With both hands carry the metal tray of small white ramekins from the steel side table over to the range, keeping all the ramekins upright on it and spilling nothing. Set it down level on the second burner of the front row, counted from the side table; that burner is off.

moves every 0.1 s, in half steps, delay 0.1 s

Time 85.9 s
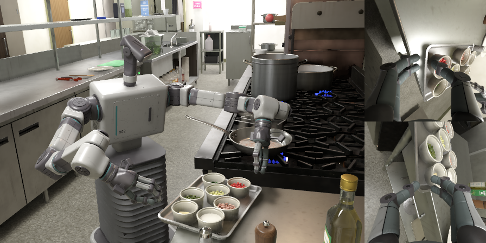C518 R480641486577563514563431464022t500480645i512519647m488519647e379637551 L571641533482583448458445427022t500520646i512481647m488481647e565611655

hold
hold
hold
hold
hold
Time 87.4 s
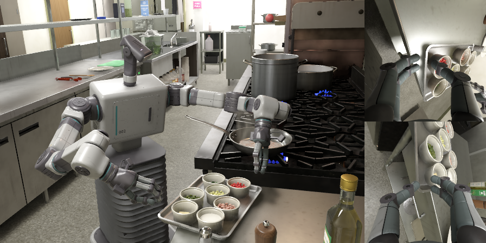C518 R480641486577563514563431464022t500480645i512519647m488519647e379637551 L571641533482583448458445427022t500520646i512481647m488481647e565611655

hold
hold
hold
hold
hold
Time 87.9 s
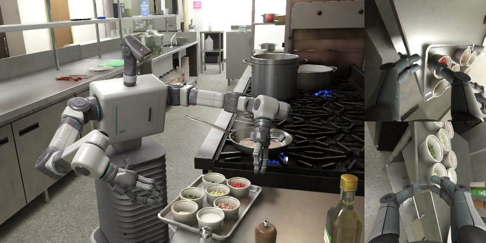C518 R480641486577563514563431464022t500480645i512519647m488519647e379637551 L571641533482583448458445427022t500520646i512481647m488481647e565611655

hold
hold
hold
hold
hold
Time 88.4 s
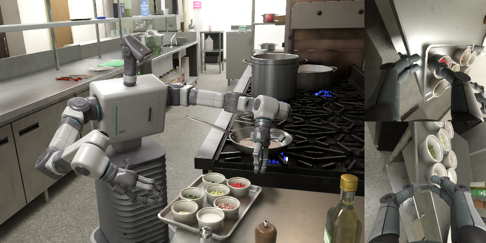C518 R480641486577563514563431464022t500480645i512519647m488519647e379637551 L571641533482583448458445427022t500520646i512481647m488481647e565611655

hold
hold
hold
hold
hold
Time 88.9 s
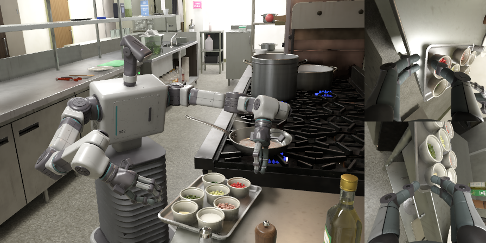C518 R480641486577563514563431464022t500480645i512519647m488519647e379637551 L571641533482583448458445427022t500520646i512481647m488481647e565611655

hold
hold
hold
hold
hold
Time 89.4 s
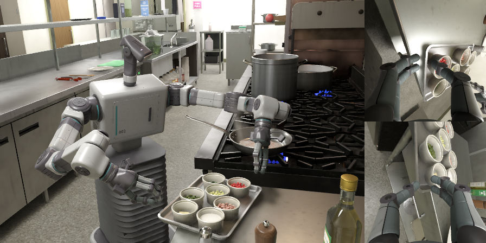C518 R480641486577563514563431464022t500480645i512519647m488519647e379637551 L571641533482583448458445427022t500520646i512481647m488481647e565611655

hold
hold
hold
hold
hold
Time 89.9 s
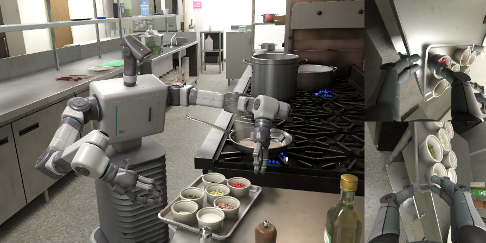C518 R480641486577563514563431464022t500480645i512519647m488519647e379637551 L571641533482583448458445427022t500520646i512481647m488481647e565611655

hold
hold
hold
hold
hold
